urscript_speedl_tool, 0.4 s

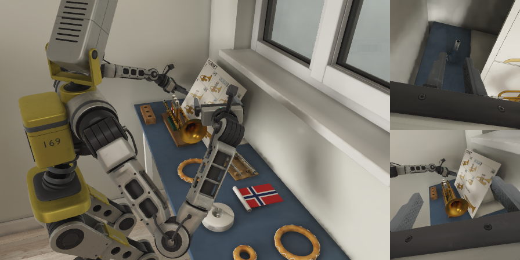R 74 415 859, -10 7 99, 99 -2 10, 110. L -39 689 1545, 80 53 27, 31 1 -95, 28. Base. Camera 763, 1 52 86, 100 -2 0

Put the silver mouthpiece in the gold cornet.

speedl(in_tool([0.000, 0.000, 0.000, 0.00, 0.00, 0.00]), a=5) # right
rq_move(0) # right
speedl(in_tool([-0.006, 0.000, 0.022, 0.00, 0.00, 0.00]), a=5) # left
rq_move(191) # left
set_base([0.000, 0.000, 0.000])
